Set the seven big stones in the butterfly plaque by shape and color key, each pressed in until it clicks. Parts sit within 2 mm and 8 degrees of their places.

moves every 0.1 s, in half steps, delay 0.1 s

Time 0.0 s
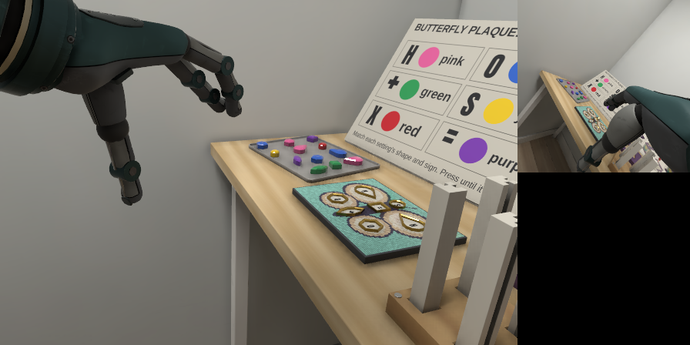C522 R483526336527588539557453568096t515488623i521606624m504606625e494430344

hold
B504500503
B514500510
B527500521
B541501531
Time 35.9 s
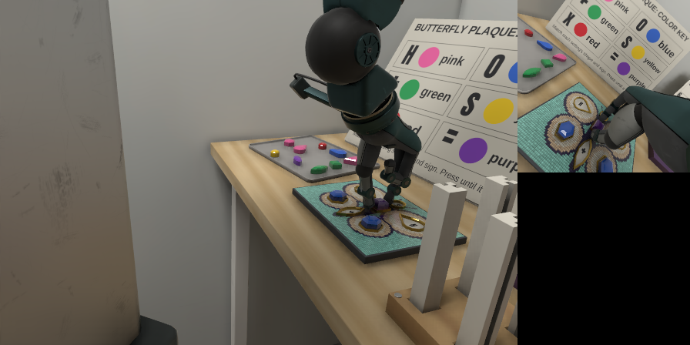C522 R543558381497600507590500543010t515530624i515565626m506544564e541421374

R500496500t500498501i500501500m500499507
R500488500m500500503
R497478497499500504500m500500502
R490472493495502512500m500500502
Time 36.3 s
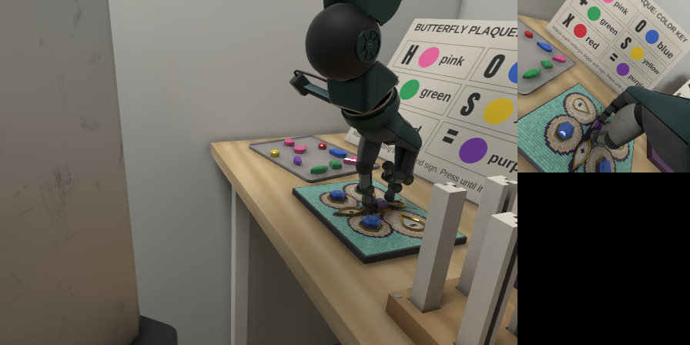C522 R543557381497600507590500543012t515528625i515566626m506543570e541420374

R487476491492504517500
R488486492492504517500m500500502
R491496495494502513500m500500502
R494500497
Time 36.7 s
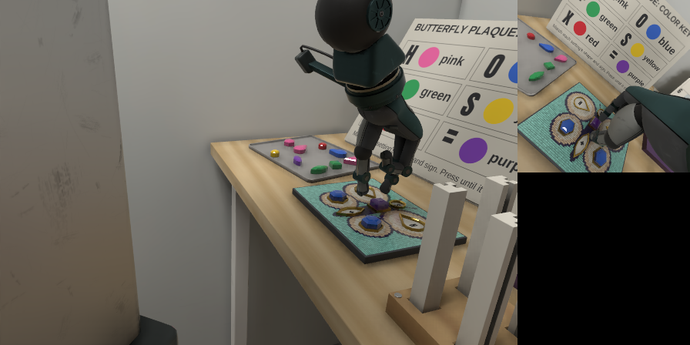C522 R540553379485599502591513541012t515527625i515566626m507542572e542412374

Rm500501501
R499500499m500501501
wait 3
R500508500
R500514500
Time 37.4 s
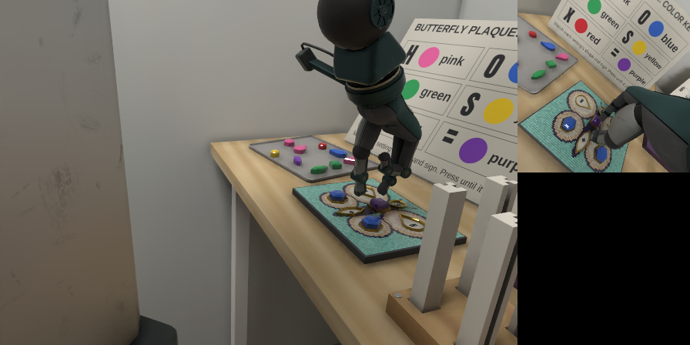C522 R540553379485599501590513541012t515527625i515566626m507543574e542412374

R500518500
R500518500
R497518497
R497522497i499503501
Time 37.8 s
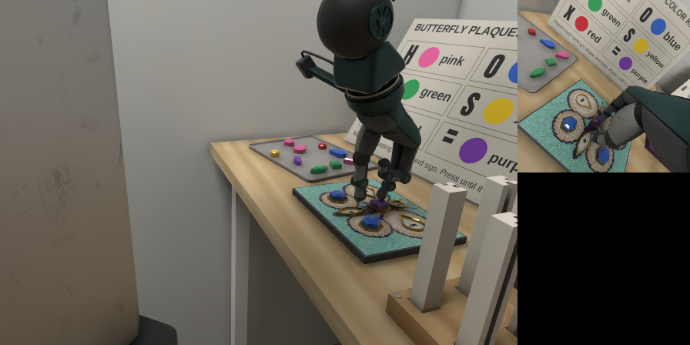C522 R540555379486599502591513541011t515527625i516564625m507543574e542414374

R496524496
R493524496i499506502
R491524495497500506500i498508503
R491520495i498509503
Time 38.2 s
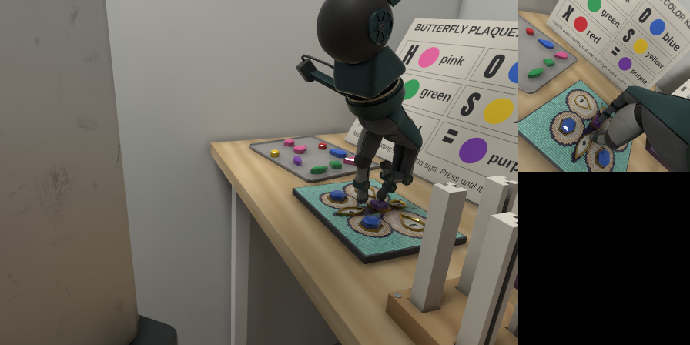C522 R541556379487599503591511541009t515527625i516561623m507543574e542415374

R490508493i498511503
R489492498496498504500i498512503
R485474514494486500500i498511502
R482460535493470496500
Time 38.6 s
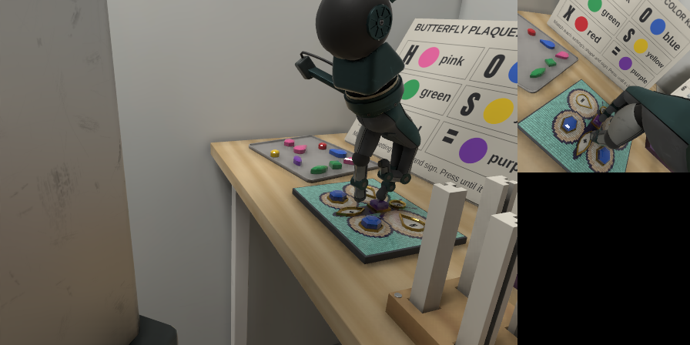C522 R539554379485599501590513541014t515527625i514569626m507543574e541412376

R471460557490454491500i500497499
R462470573488442487500i501494499
R455480583489436485500
R452488586491436484500
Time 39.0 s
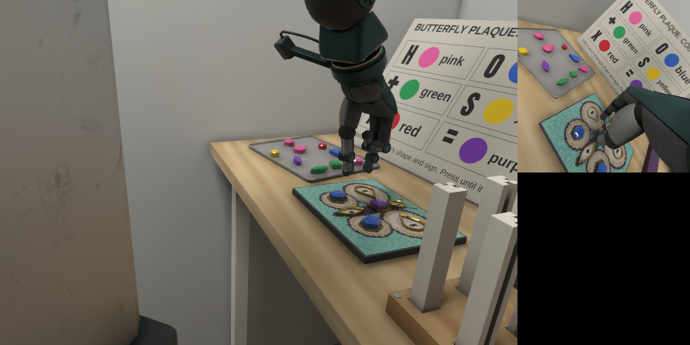C522 R534547391495599490572511569013t515527625i515568626m507543574e532405388

R451494588493438481500
R447498589495438479500
R444500595499438477500
R440502600500438476500
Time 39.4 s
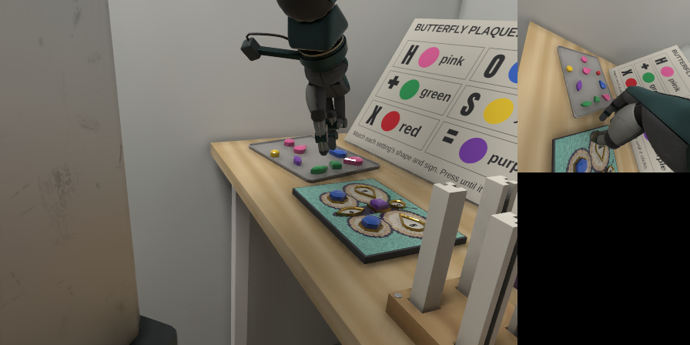C522 R525546408514598486536507593013t515527625i515567626m507543574e517404400

R436508604504440474500
R435514606506442473500
R442524595507452477500
R451532579506462481500
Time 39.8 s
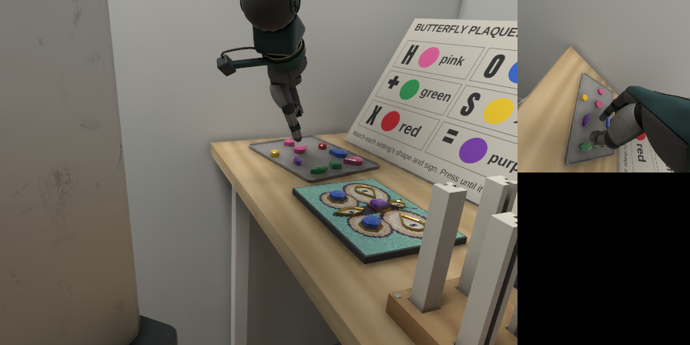C522 R516547427534594497500503600013t515527625i515567626m507543574e505408407

R467534551505476488500
R480530528505488494500
R489524512
R496514504
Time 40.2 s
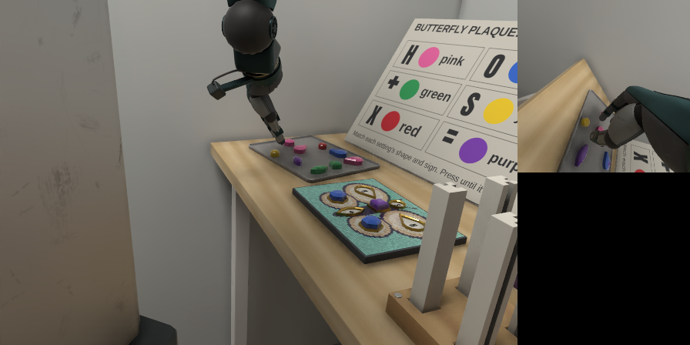C522 R509553439543590507481501598013t515527625i515567626m507543574e497416411

R499506501
R499504499500500500500
hold
hold
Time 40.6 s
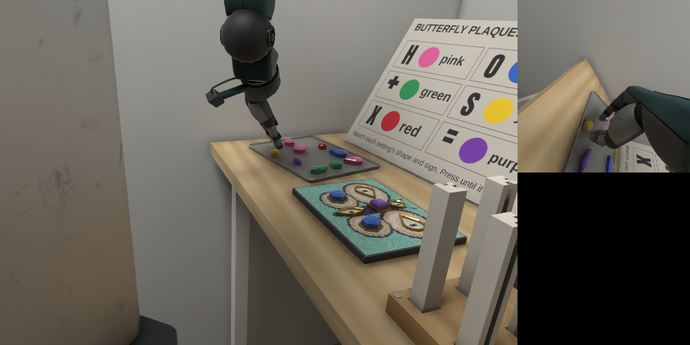C522 R508556439543590508481500598013t515527625i515567626m507543574e496418411

hold
R500510500
R499520499
R499524499
R499520501
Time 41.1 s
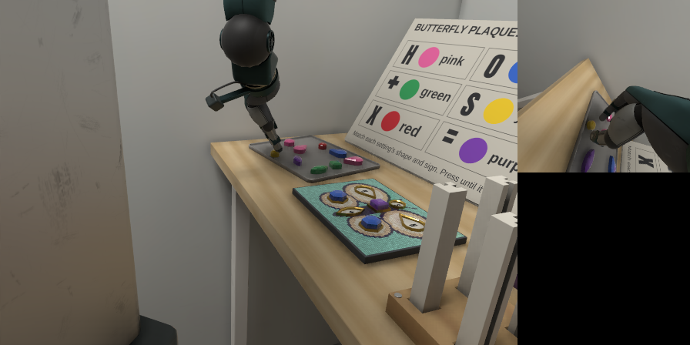C522 R508558439543590508481500598013t515527625i515567626m507543574e496421410

R499514501
R500508500
hold
R500502500
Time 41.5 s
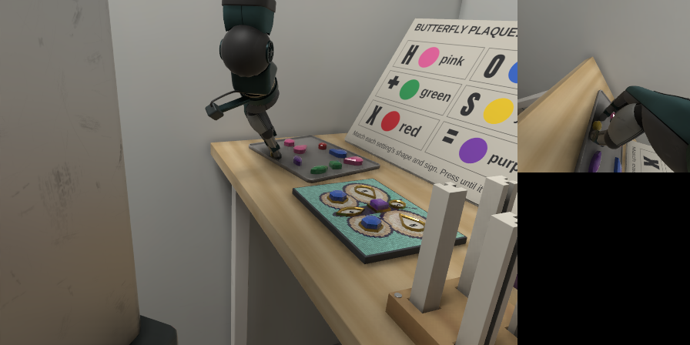C522 R508561439543590508481500598012t515528625i515567626m507543574e496423410

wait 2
Rt500505500i500494500
hold
Rt500502499i500497499
Rt501507498i501493498m500500499
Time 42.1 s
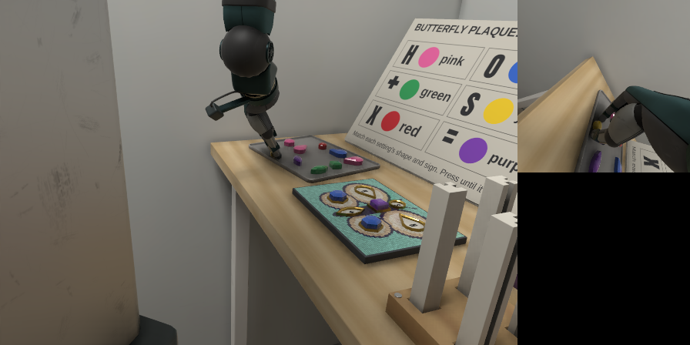C522 R508561439543590508481500598007t515531625i515563626m507543574e496423410

Rt501509497i502490497m500500497
Rt501509498
Rm500500497
Rm500500497
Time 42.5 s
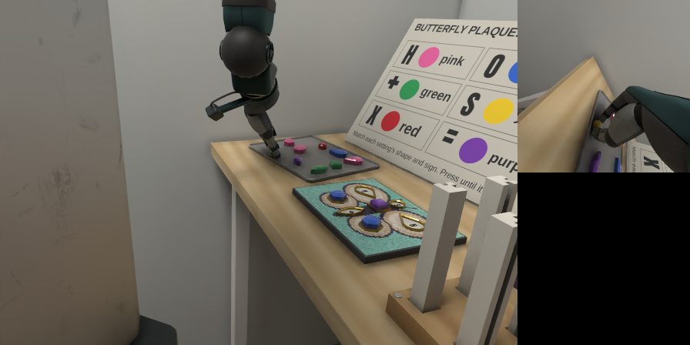C522 R508561439543590509481500598004t515534624i516562625m507543571e496424410

Rt500506499m500500497
Rm500500497
hold
R500494500m500500497
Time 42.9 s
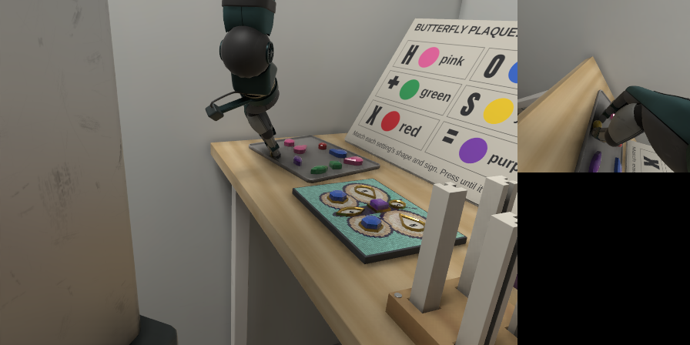C522 R508561439543590509481500598004t515534624i516562625m507544567e496424410

R500482500
R507470493500502500500t501506498i501493498m500500497
R519462476500506500500t501504499i500496499m500501499
R537464453500514500500m500501501
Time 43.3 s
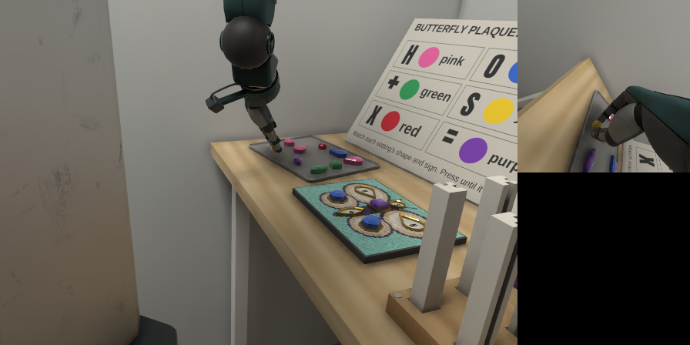C522 R510556437543590508482500598005t515533624i516561625m507544564e497418410

R554472430499520501500m500500502
R567484413499526501500m500500502
R578490404500532503500t501506499i501495499
R582494399501536501500t501506498i501494498
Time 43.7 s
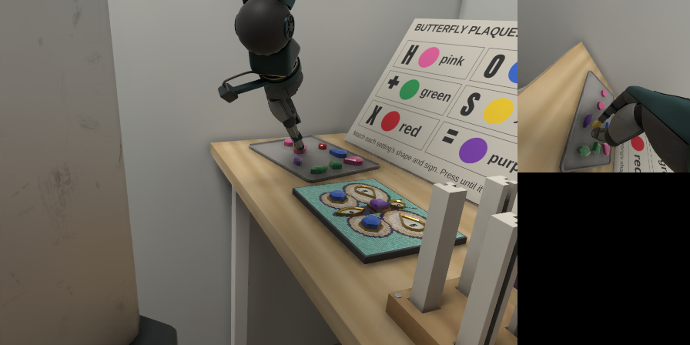C522 R522551421542591500500500600005t515533624i516561625m507544566e510415405

R583498395500536500500t500507498i501493498m500500499
R583502395499538501500i501492498m500500498
R585502393499540501500t500508498
R579502399500538500500m500501498
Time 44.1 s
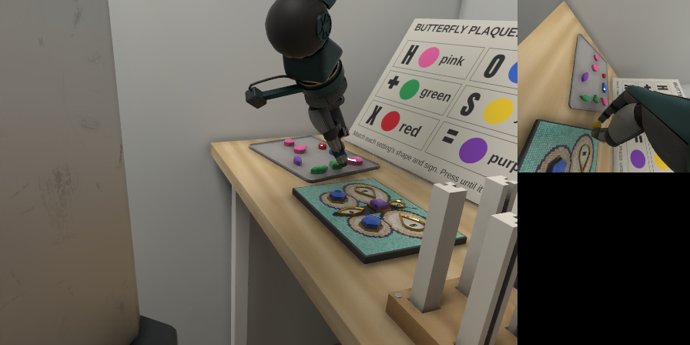C522 R536551403540591491523500597004t515533624i516561625m507544565e523415396

R569504411500534500500
R554508430499526501500
R540508452499518501500t501506498i501494498
R525508469499510499500t500504499i500496499m499499501
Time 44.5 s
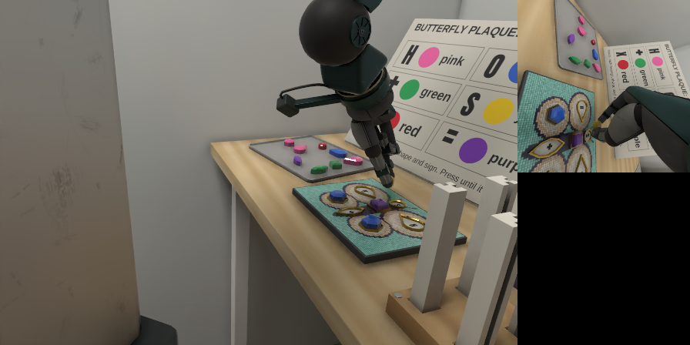C522 R548552386536592483544500590005t515533624i516561625m507545564e536416382

R513508485t500503499i500497499m499499502
R505508494500502500500t500504499m500499503
hold
hold
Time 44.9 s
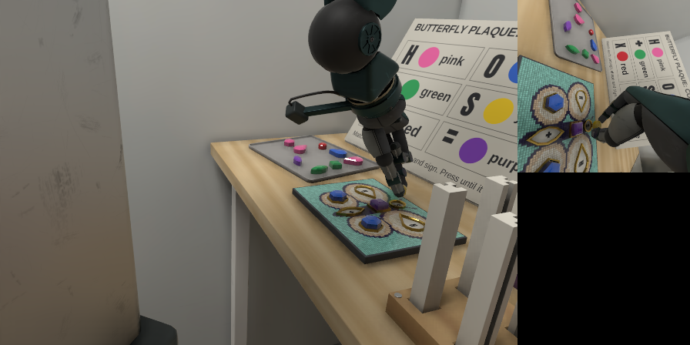C522 R551554384535592481547500588005t515533624i515561625m507544566e539418378

hold
hold
Rm500500502
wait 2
R500510500
R500518500
R500520500
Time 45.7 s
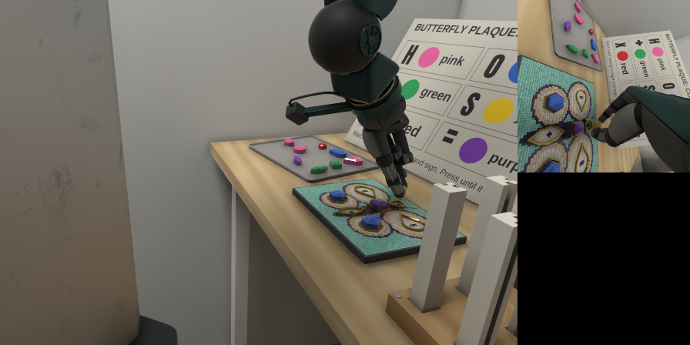C522 R550555383535592481547500588005t515533624i515561625m507544568e539420378

R500516500
R499512501
R500508500
R500504500
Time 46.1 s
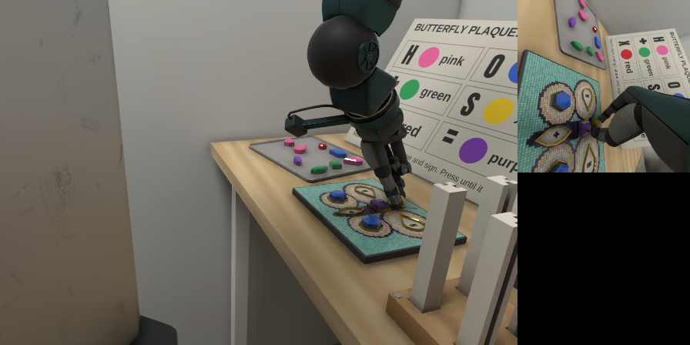C522 R550558384535592481547500588004t515533624i515562625m507544568e539422378

hold
Ri501495499m500500499
Rt501504499i501494499
Rt501505498i501493498m500500498
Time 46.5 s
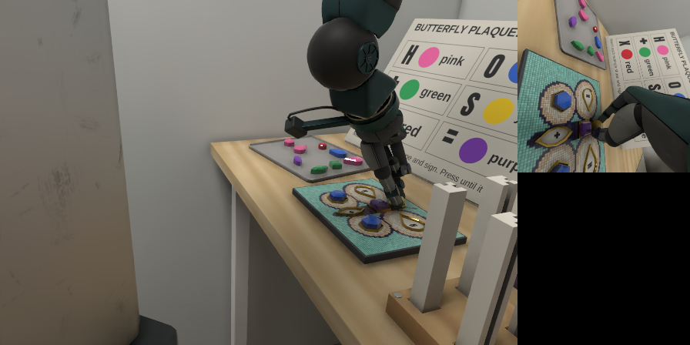C522 R550558384535592481547500588004t515533624i515562625m507544568e539422378

Rt501506498i501492498m500500498
Rt501505499i501494499
Rt500502500i500498500m500500501
Rt500499500i500502500
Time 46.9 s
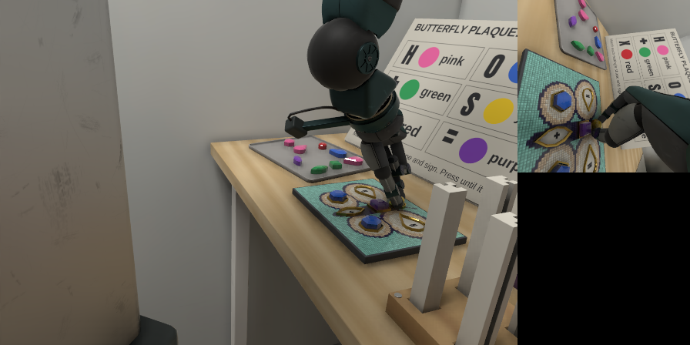C522 R551558384535592481547500588004t514533624i515562626m507544566e539422378

Rt500497500i500503500
Rt500496500i500504500
hold
hold
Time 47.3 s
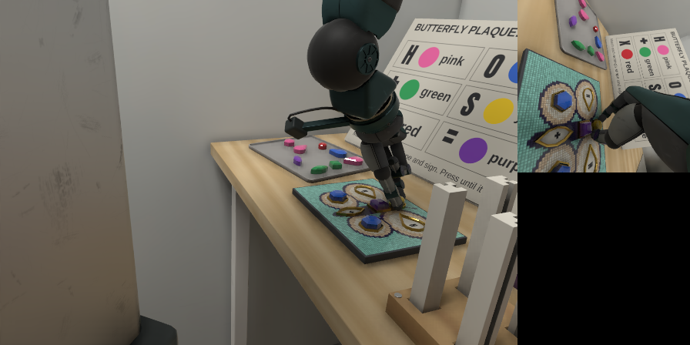C522 R550559384535592481547500588011t514529624i515566626m507544567e539423378

Ri500502500
Rt501499500m500500502
Ri500500499m500499504
Rt501499500m499500505
R500492500m499499503
R500484500t500499500m500500502
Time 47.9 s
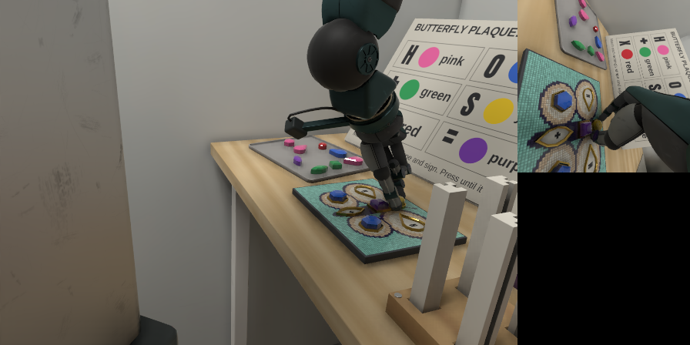C522 R550558384535592481547500588012t515528624i516566625m506543572e539422378

R500474497499502504500m500500502
R497470495498506511500
R495478488497514521500
R495488485496520529500
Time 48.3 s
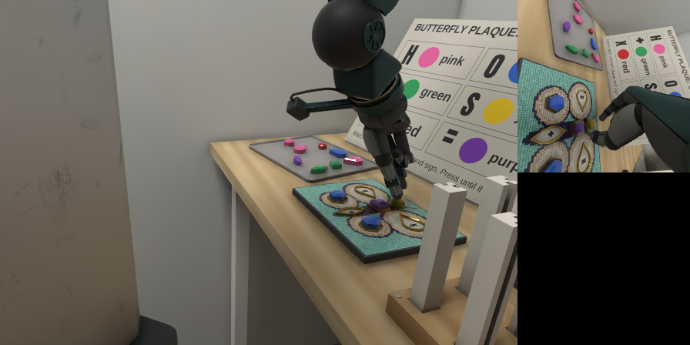C522 R549553382527594479551505586012t515527624i516567625m506543574e540415377

R497496489496516523500
R498498493497512516500
R498500496
hold
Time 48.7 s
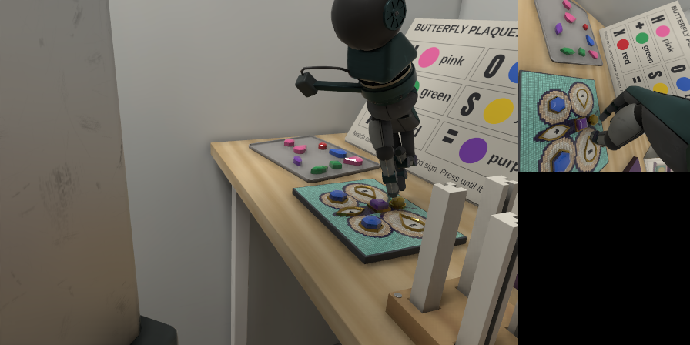C522 R548553380513596475557513581012t515527624i516567625m506543574e541410376

R499500499499502501500
hold
R500500500500500500500
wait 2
R500508500
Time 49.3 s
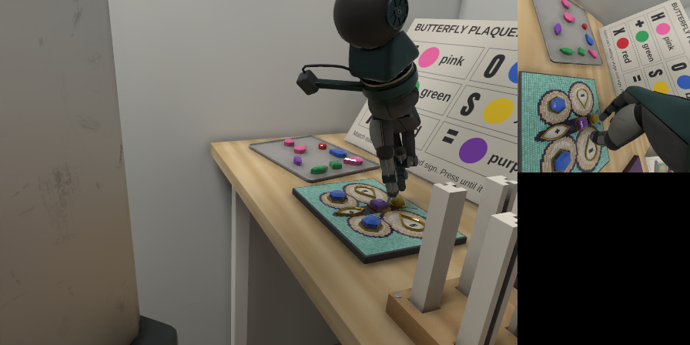C522 R548553380512596475557514581012t515527624i516567625m506543574e541410376

R501516499
R501518499
R500516500
R499518499i499501501
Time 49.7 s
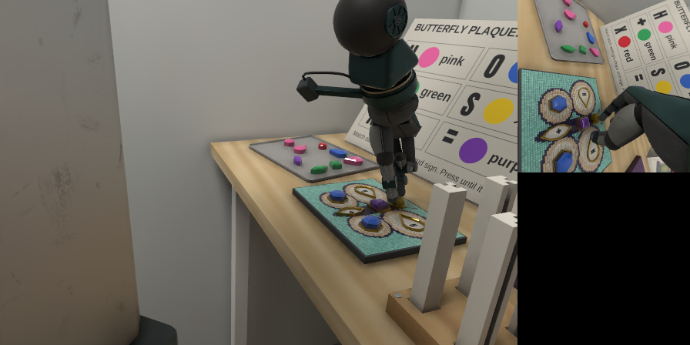C522 R549555380513596475557514581012t515527624i516565625m506543574e541412376

R498522496
R498524496i499503502
Ri499505502
R494524492i499508503
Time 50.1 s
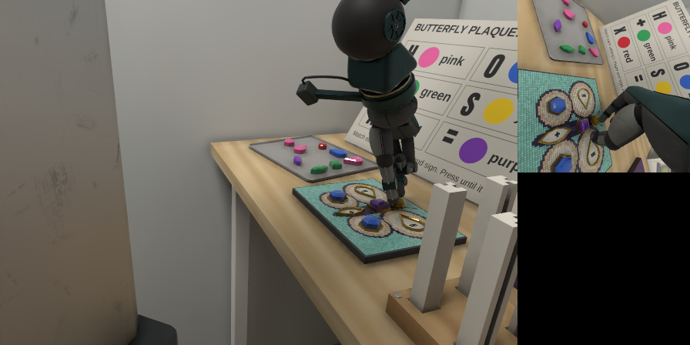C522 R549555381514596476558512581010t515527624i516561624m506543574e540414376

R494522492i499509503
R494510492i499511503
R494494495i499512503
R496474513497496503500i499511503
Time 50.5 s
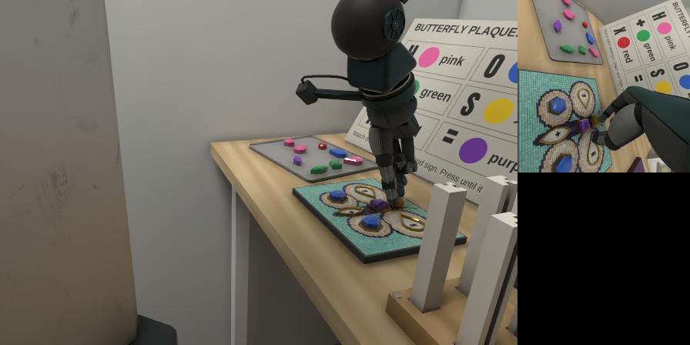C522 R548555381513596475557513581012t515527624i515566626m506543574e540413376

R499456540499488499500
R498454574503480494500i500497499
R494466602504474493500i500494498
R495482619507472493500i500495498
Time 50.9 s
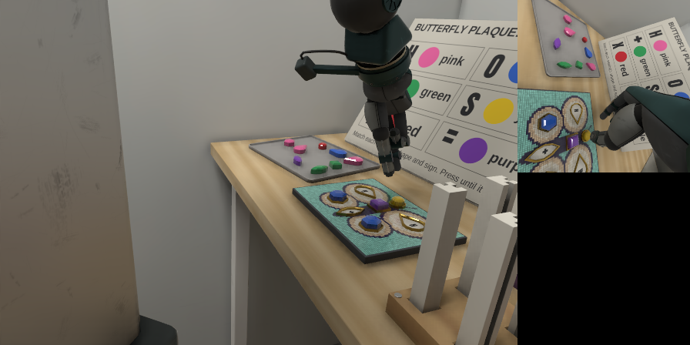C522 R548547391518596478549511586014t515527624i515570626m506543574e537406381

R494494624507474493500
R493504625508476491500i500499500
R493512622508478491500
R493522607507482493500
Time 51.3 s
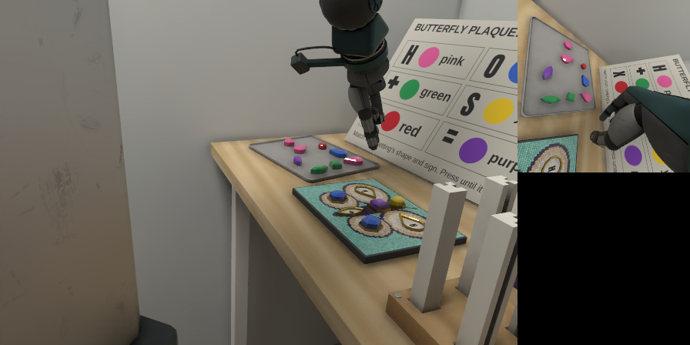C522 R548547419528595487531504595013t515527624i515567625m506543574e525407394

R493530585507486495500
R494534554
R494532527503496500500
R496524510501498499500
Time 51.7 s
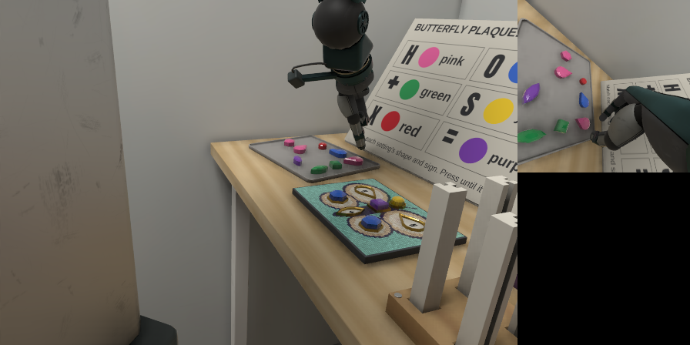C522 R548553432530595491525501597013t515527624i515567625m506543574e521415398

R497514503
R497508500
hold
hold
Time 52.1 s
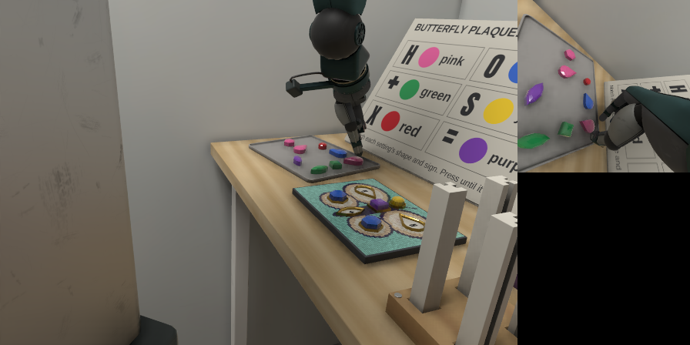C522 R547555432531595492525500597013t515527624i515567625m506543574e520417398

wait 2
R500510500t500498500i500502500
R500520500500500500500
R499524501
R499522501
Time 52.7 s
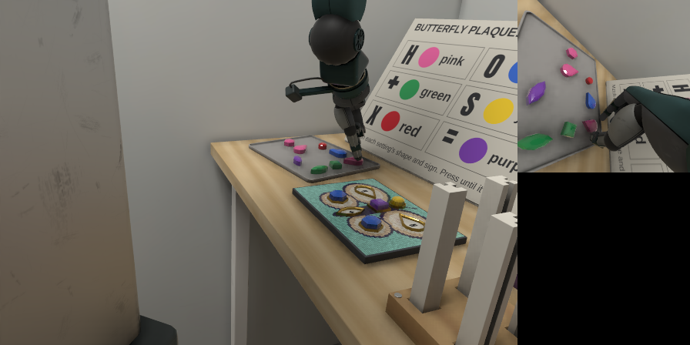C522 R547559432531595492525500597015t515526624i515568625m506543574e520420398

R500516500
hold
R500502500
hold
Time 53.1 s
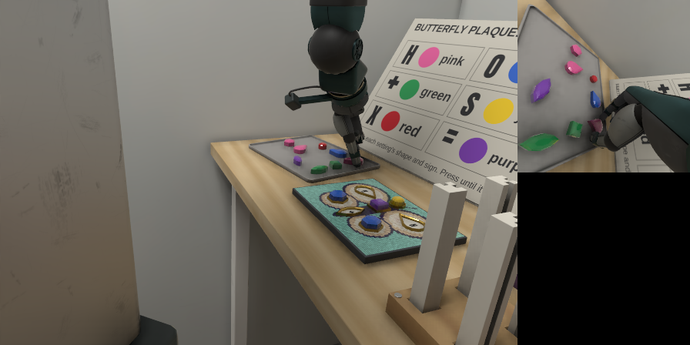C522 R547561432531595492525500597015t515525624i515568625m506543574e520422398

hold
Rt500504500i500495500
hold
R500502500t500504500
Ri501496499
Rt501505499i501493498m500500498
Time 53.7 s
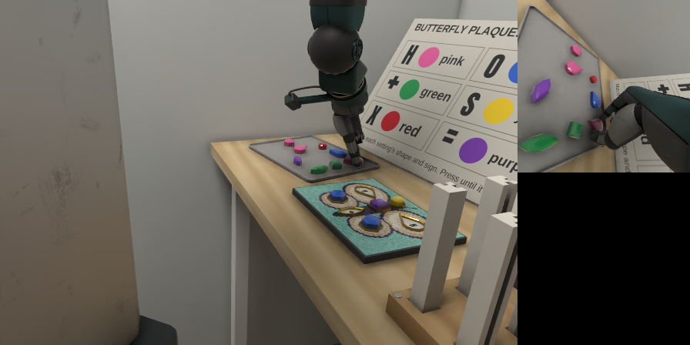C522 R547561433531595492525500597011t515528624i515566626m506543574e520422398

Rt501507498i501491497m500500497
Ri501492498m500500497
Rm500500497
Rm500500497
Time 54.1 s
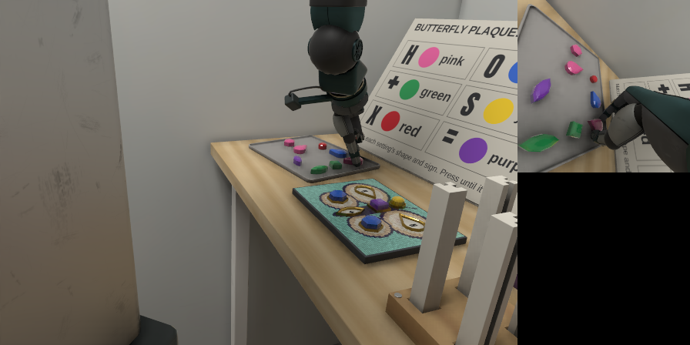C522 R547561432531595492525500597009t515529624i515564625m506543570e520422398

Rm500500497
hold
R500498500m500500497
R500488500
R501474499500502500500m500500497
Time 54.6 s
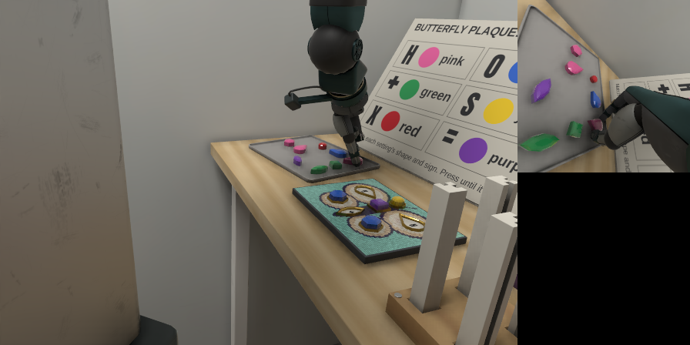C522 R547560432531595492525500597009t515529624i515564625m507544566e520422398

R503464481502508504500
R505460459503520511500
R509466433507532517500m500501498
R512476412508544521500
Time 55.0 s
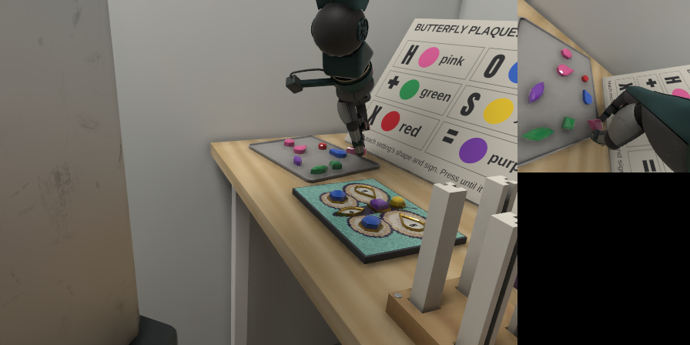C522 R547553425523597491537500593010t515529624i515564625m507544564e523413396

R514486397511552523500
R513492393514556523500
R513496393517558520500
R514500394517558518500
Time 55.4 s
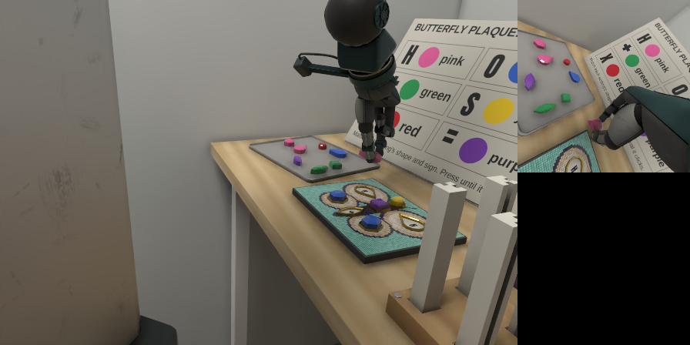C522 R549550404505600496570500572010t515529624i515564625m507545563e533410386

R513502396519558515500
R511502395521560513500
R508502395520560510500
R509502398522558509500
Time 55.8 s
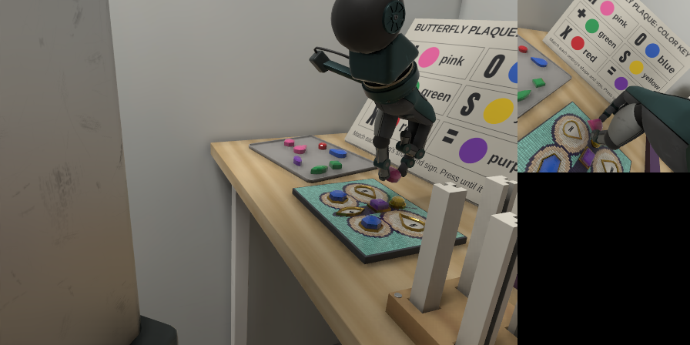C522 R550551384496599511593500537010t515529624i515564625m507545563e542412373

R508504410519552506500
R506504425516544503500
R504504445511530499500
R502506462508520500500
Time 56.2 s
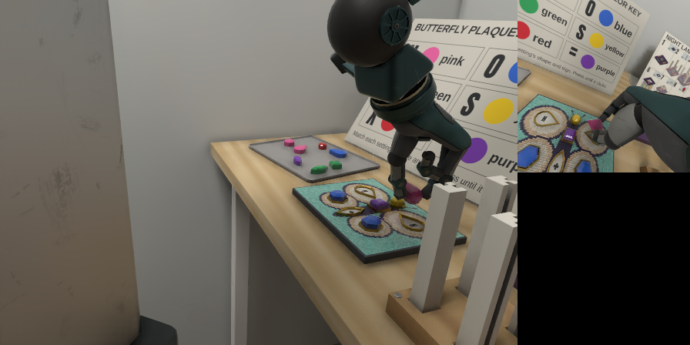C522 R551551370498597524600500506010t515529624i515564625m507545563e548417361

R502506477503512500500
R502506489
R501506496500502500500
hold
